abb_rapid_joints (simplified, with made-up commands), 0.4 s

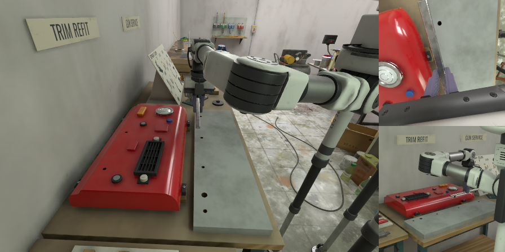R joints -35 98 86 113 81 90 8, 657 -172 951, 0 0 -100, -100 -5 0, 15. Torso joints 634. Base. Camera 643 512 1275, 6 -86 -51, -100 -8 3
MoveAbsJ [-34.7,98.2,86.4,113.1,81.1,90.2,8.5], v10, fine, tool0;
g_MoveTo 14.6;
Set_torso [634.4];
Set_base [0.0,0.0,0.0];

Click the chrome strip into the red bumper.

MoveAbsJ [-39.9,98.2,84.4,103.7,80.7,93.7,22.7], v300, fine, tool0;
g_MoveTo 0.0;
Set_base [0.1,0.0,0.0];
